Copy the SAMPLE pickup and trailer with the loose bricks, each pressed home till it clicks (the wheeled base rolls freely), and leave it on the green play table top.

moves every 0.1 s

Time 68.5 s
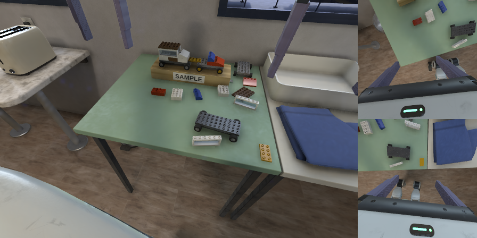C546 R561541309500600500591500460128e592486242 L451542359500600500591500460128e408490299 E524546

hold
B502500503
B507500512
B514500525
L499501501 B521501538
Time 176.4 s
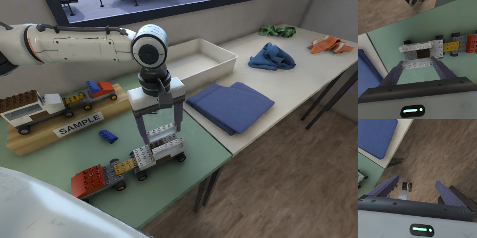C546 R610541298500600500590500456128e611494225 L486597322500600500411500454095e411528317 E524546

hold
L500501500
hold
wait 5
L501503499
L501506499
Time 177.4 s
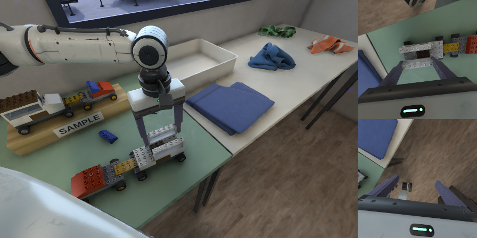C546 R610541298500600500590500456128e611494225 L487598321500600500411500454095e411529317 E524546

L500506499
L500503500
L500502500
L500503500
L500506500
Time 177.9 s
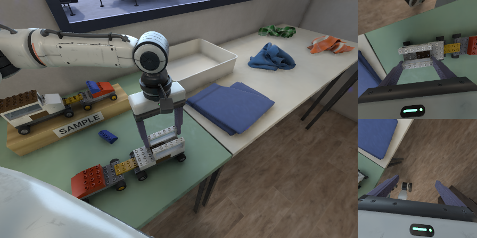C546 R610541298500600500590500456128e611493225 L487600321500600500411500454095e412530318 E524546

L500510500
L499516499499500501500
L499520499
L498520499
hold
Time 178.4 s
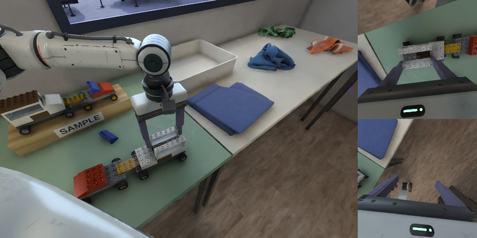C546 R610541298500600500590500456128e611494226 L487601322500600500411500454095e413531319 E524546

L497515498
L497509498
L497505498500500500500
L498502498
L499501499
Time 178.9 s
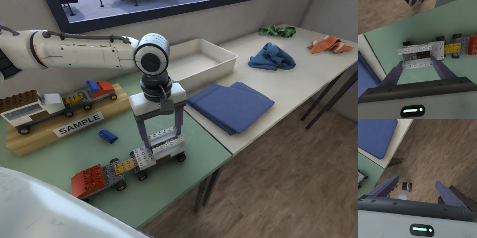C546 R610541298500600500590500456128e611493225 L487600321500600500411500454095e412530318 E524546

hold
hold
hold
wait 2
L500501500500500500513
hold
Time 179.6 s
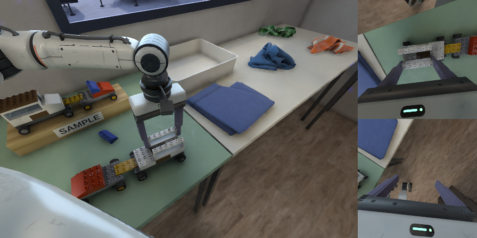C546 R610541298500600500590500456128e611493225 L486600321500600500411500454095e412530318 E524546

hold
hold
hold
hold
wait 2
L500493500
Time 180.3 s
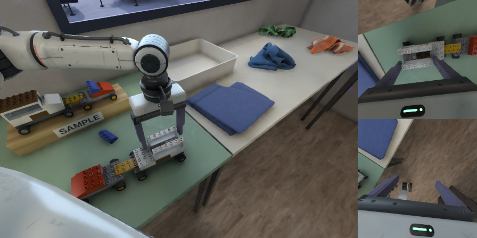C546 R610541298500600500590500456128e611493225 L486600321499600500411500454108e412531318 E524546

L500485500
L501476500
L500472500
L500477500e501488499
L500485501500500500476e500492499
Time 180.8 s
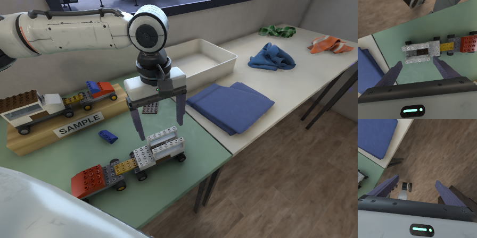C546 R610541298500600500590500456128e611494225 L487588321500600500411500454108e412526317 E524546

L500493508500502500500e502497500
L501498517500504500500e503500501
L501502529500507500500e505501502
L499504539500509500500e504502502
L495507549500512500500
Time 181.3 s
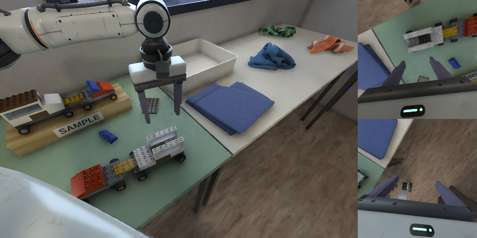C546 R610541298500600500590500456128e611493225 L486588336500600500406500465084e413525318 E524547

L491510556500514500500
L485513559501515500500
L480516559501515499500
L476519554501514499500
L474521547501512500500
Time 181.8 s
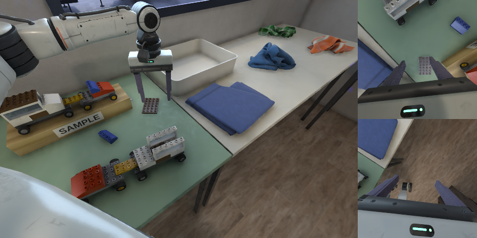C546 R610541298500600500590500456128e611493225 L476596366500600499400500491084e417530320 E524546

L476521537502510500500e505506503
L480520528502508500500
L487516518501505500500
L493514509501503500500
L498510504
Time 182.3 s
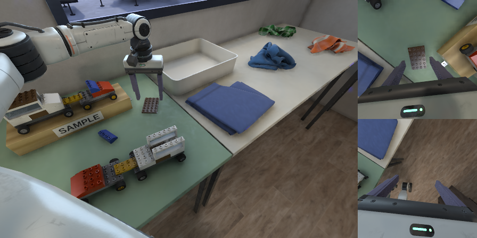C546 R610541298500600500590500456128e611493225 L469605376500600500400500502084e419534320 E524547

L499507501
L500504500
hold
hold
hold
L500506500
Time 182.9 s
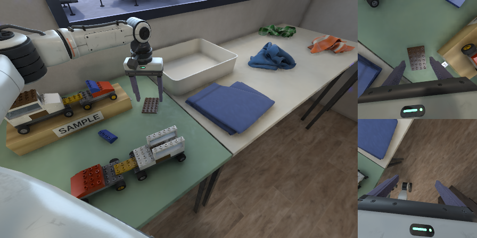C546 R610541298500600500590500456128e611493225 L469607377500600500400500502084e419535320 E524546

L500512499
L500514499
L500513499
L501510500
L500507500
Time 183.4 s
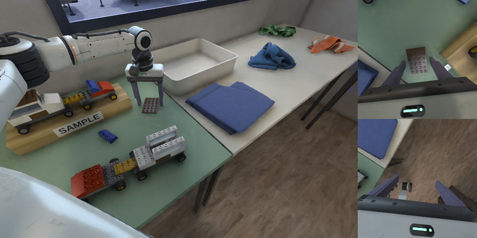C546 R610541298500600500590500456128e611493225 L469613376500600500400500502084e419537320 E524546

L500504500
L500502500
hold
L500500500500500500468
hold
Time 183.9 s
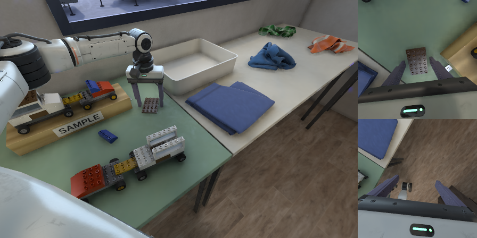C546 R610541298500600500590500456128e611493225 L469614376500600500400500502084e419538320 E524546

hold
hold
hold
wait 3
L500496499500498500500
L501492496500495500500
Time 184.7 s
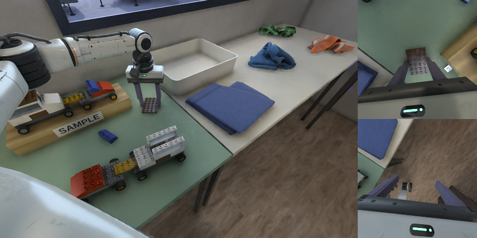C546 R610541298500600500590500456128e611493225 L469614376500600500400500502063e419538320 E524546

L504486490500490500500
L506481484500485500500
L508475477499478500500e490487496
L510471471499472500500e490485496
L511470466499467500500e489485495
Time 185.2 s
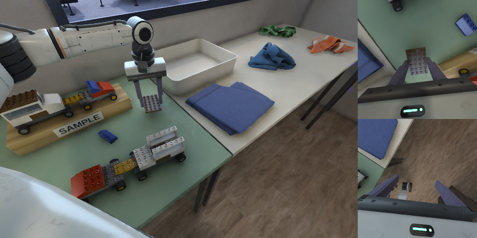C546 R610541298500600500590500456128e611493225 L472603366500600501406500467063e414533319 E524546

L512470462499464500500
L513471461499462500500
L514473461499462500500
L513478462499462500500
L513483462498462500500e501489499
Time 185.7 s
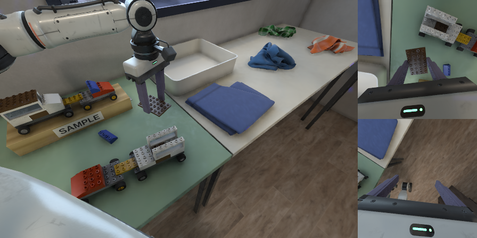C546 R610541298500600500590500456128e611493225 L479589348500600501443501418063e410527317 E524546

L513489461498462500500
L513494461499462500500
L513497462499463500500
L513499464499464500500
L511500469499468500500e507494502
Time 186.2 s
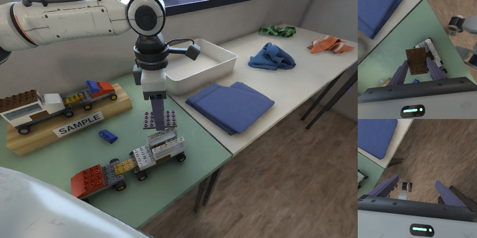C546 R610541298500600500590500456128e611493225 L486584325500600500516500401063e412523317 E524546

L509501474499474500500e505492501
L507504481499481499500e505497501
L505508487500487500500
L502510494500493500500
L500510498
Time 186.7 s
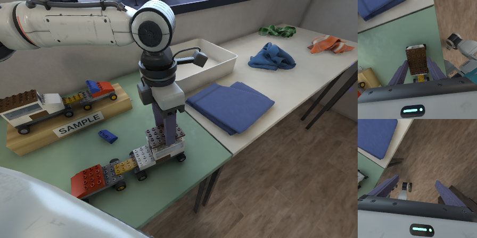C546 R610541298500600500590500456128e611493225 L489587316500600500546500411063e415522318 E524547

L500506500
hold
hold
hold
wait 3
L500503500
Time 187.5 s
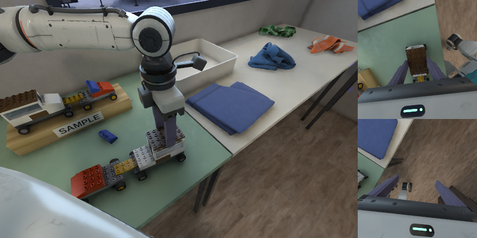C546 R610541298500600500590500456128e611493225 L490589316500600500546500411063e414523318 E524546

L500506501
L500506501
L500504500
L499502500
L499503500
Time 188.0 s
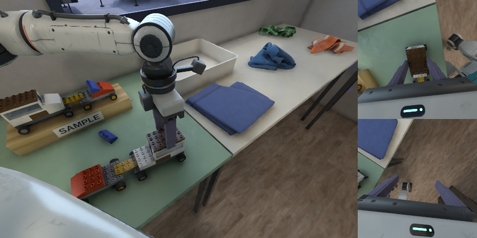C546 R610541298500600500590500456128e611493225 L489591316500600500546500411063e414524318 E524546

L500506500
L500511500499500501500
L499517500
L498523499498500501500
L498521499
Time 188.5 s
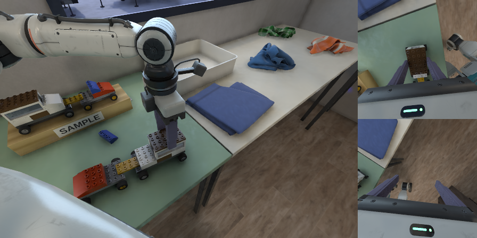C546 R610541298500600500590500456128e611494226 L490593317500600500546500411063e415525319 E524546

L497521498
hold
L496520498
L496515498
L497509498499500501500
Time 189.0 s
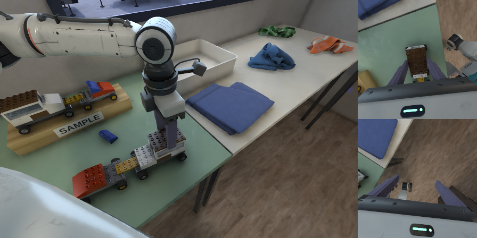C546 R610541298500600500590500456128e611494226 L490592317500600500546500411063e415525319 E524546

L497505499
L498501499500500500500
hold
L500500500
hold
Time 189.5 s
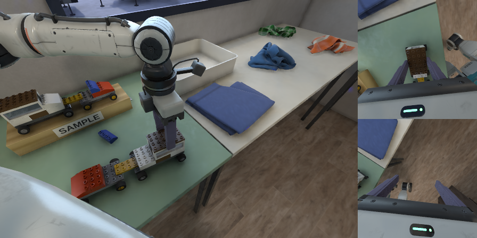C546 R610541298500600500590500456128e611493225 L489592316500600500546500411063e414525318 E524546

hold
L500500500500500500513
hold
hold
hold
hold
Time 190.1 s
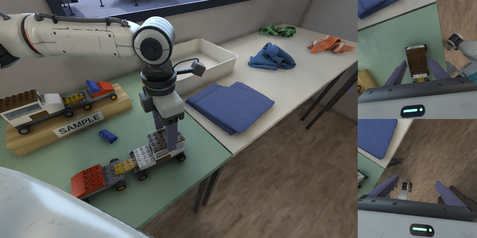C546 R610541298500600500590500456128e611493225 L489592316500600500546500411076e414525318 E524546

hold
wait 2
L500494500
L500487500
L500481500e501488498
L499481500500500500508
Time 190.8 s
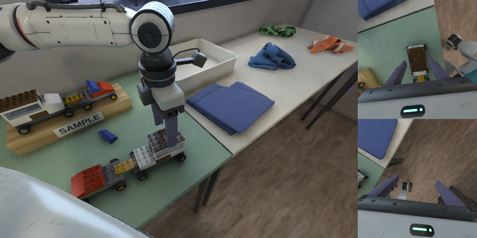C546 R610541298500600500590500456128e611493225 L489586316500600500546500411076e414522318 E524547

L492487502499501500500
L484495504499502500500
L474499507500503500500
L465500510500504501500
L455500513500504501500
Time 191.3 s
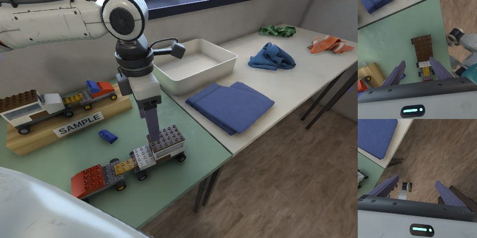C546 R610541298500600500590500456128e611493225 L479584319500600499542500409084e404523313 E524546

L450500514500505500500
L452500512500505500500
L459500511500504501500
L471501509500503501500
L480501506500502501500
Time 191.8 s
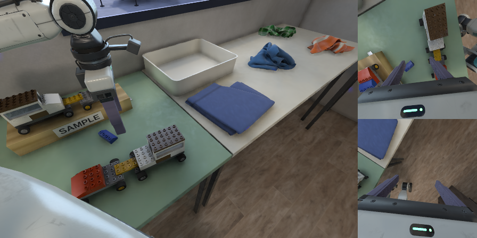C546 R610541298500600500590500456128e611493225 L455584325500600499534499406084e386529300 E524546

L490500503
hold
L500500500
hold
hold
hold
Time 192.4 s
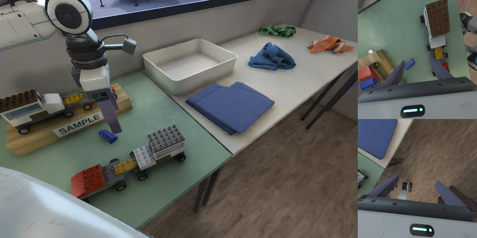C546 R610541298500600500590500456128e611493225 L453584326500600499534500406084e385529299 E524546

B500500496
B500500484
B501500467
R501500499 L502500500 B501500451
R502501499 B502500441
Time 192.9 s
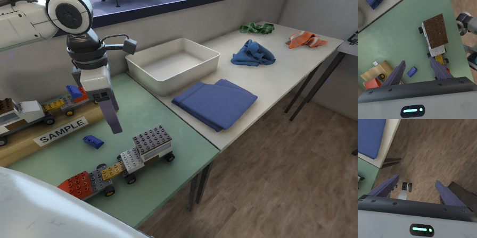C546 R610541298500600500590500456128e611493228 L454584326500600499534499406084e383529296 E524547

B502500435
R500500499 B502500435
B502500440
B502500451
B501500465
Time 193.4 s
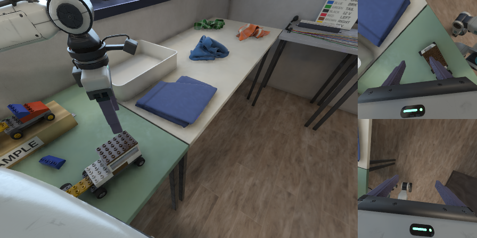C546 R610541297500600500590500456128e611494226 L453584326499600499534500406084e384529297 E524546

R499500501 L499500500 B500500481
R499500501
R499500502 L499500500
hold
R500500500
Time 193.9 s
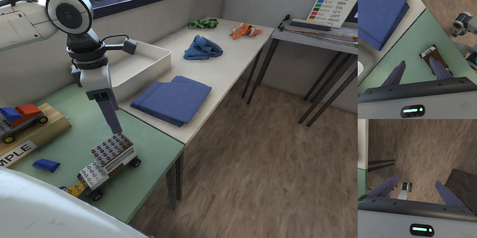C546 R610541298500600500590500456128e611493225 L453584326499600499534500406084e385529299 E524547

hold
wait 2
E509500
E529500
E549500
E554500
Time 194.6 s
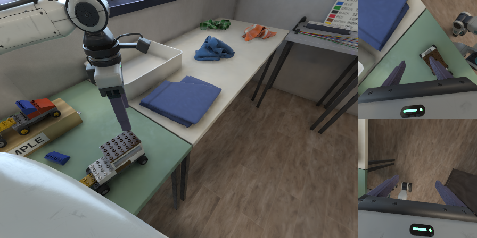C546 R616541287500600500585500447128e611493215 L463584330499600499525500403084e392529309 E529546

E540500
hold
hold
hold
hold
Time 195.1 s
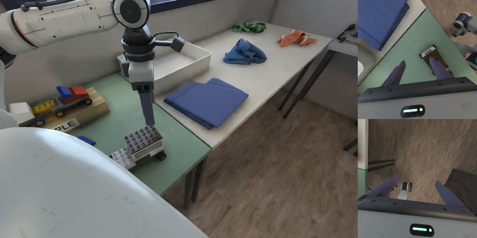C546 R623541270500600500577500436128e608493199 L478584334499600500511500401084e405529323 E537546

hold
hold
L493499504
L485498508
L475497513
L467497518
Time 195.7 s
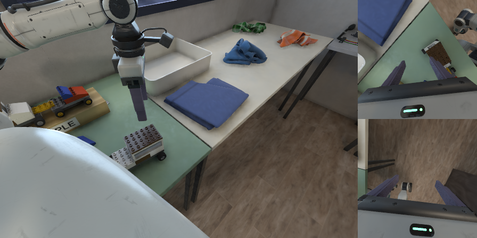C546 R623541270500600500577500436128e608493199 L470583338500600499511499401084e400530320 E537546

L458496524
L451495528
L447494529
L445493530
L445493530
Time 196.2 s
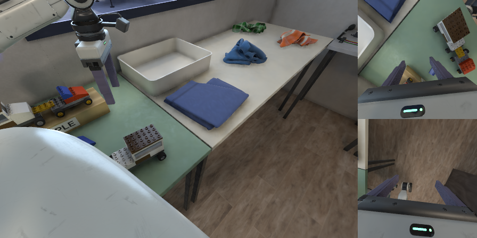C546 R623541270500600500577500436128e608494199 L442580354500600499511499401084e388534309 E537546

L445493531
L445494531
L445495531
L445495531
L445496531
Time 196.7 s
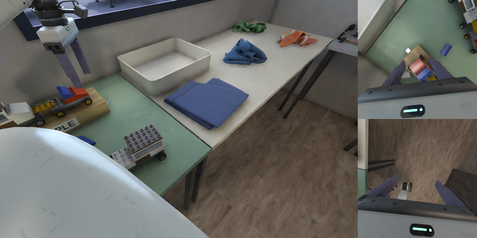C546 R623541270500600500577500436128e608493199 L412577370500600499511499401084e385535305 E537546

L445497532
L446498532
L450499530
L455501527502500501500
L464507522
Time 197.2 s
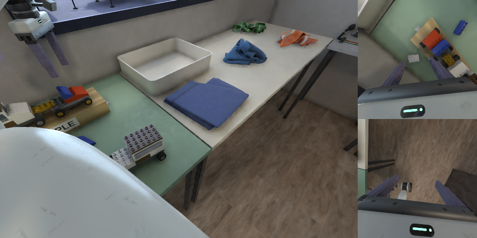C546 R623541270500600500577500436128e608493199 L385577385501600499511499401084e393532313 E537547

L473513517e516491513
L483522512
L491528508
L496532503
L499530501
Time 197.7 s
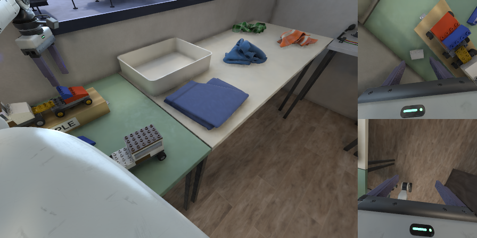C546 R623541270500600500577500436128e608493199 L378591388500600500511500401084e396532317 E537547

L500524501
L500516501
L500508500
hold
hold
